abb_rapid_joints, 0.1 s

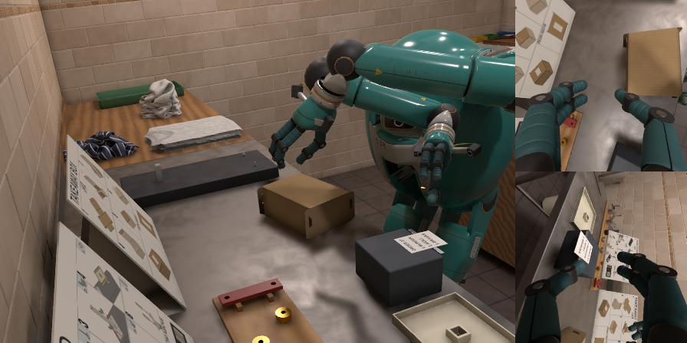R joints 119 -2 -90 98 19 -88 111, 402 296 148, 83 47 -30, 28 13 95, 46, tips 0 -33 145, 12 31 146, -12 31 147. L joints 102 62 -62 90 105 -70 47, 578 88 209, 21 -50 -84, -97 2 -25, 39, tips 0 28 145, 12 -28 146, -12 -28 147. Torso joints 440. Base. Camera 1151 813 542, -52 -77 -36, -81 59 -10
T_ROB_R: MoveAbsJ [119.1,-1.7,-90.3,97.8,19.4,-87.8,111.2], vmax, fine, tool0;
T_ROB_R: g_MoveTo 46.4;
T_ROB_R: Set_thumb [0.0,-32.6,145.1];
T_ROB_R: Set_index [11.5,30.9,146.2];
T_ROB_R: Set_middle [-11.5,30.9,146.5];
T_ROB_L: MoveAbsJ [102.1,62.1,-62.0,90.4,105.3,-69.9,46.9], vmax, fine, tool0;
T_ROB_L: g_MoveTo 39.1;
T_ROB_L: Set_thumb [0.0,28.5,145.0];
T_ROB_L: Set_index [11.5,-27.8,146.4];
T_ROB_L: Set_middle [-11.5,-27.7,146.5];
Set_torso [440.2];
Set_base [0.0,0.0,0.0];

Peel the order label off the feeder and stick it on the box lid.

T_ROB_R: MoveAbsJ [119.6,-4.6,-91.2,93.5,18.1,-87.3,110.5], vmax, fine, tool0;
T_ROB_R: g_MoveTo 46.5;
T_ROB_R: Set_index [11.5,31.0,146.1];
T_ROB_R: Set_middle [-11.5,30.5,146.5];
T_ROB_L: MoveAbsJ [102.2,62.1,-62.0,90.5,105.2,-69.9,47.0], vmax, fine, tool0;
T_ROB_L: g_MoveTo 39.2;
T_ROB_L: Set_thumb [0.0,27.9,144.9];
T_ROB_L: Set_index [11.5,-28.1,146.7];
T_ROB_L: Set_middle [-11.5,-27.1,146.5];
Set_base [0.0,0.1,0.0];
